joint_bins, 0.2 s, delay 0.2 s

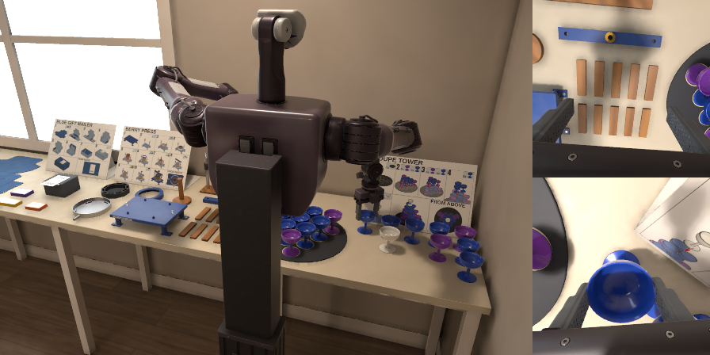R joints 78 24 -113 53 -61 7 -97, 585 -234 73, 0 0 -100, 65 -76 0, 70. L joints 115 50 -131 86 -70 17 123, 532 355 265, 0 0 -100, 0 -100 0, 110. Torso joints 916. Base. Camera -888 -314 877, 86 30 -41, 33 -94 -1

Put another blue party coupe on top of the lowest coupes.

133 132 130 136 123 127 130 150 128 128 128 128 128 128 128 255 128 128 128 128
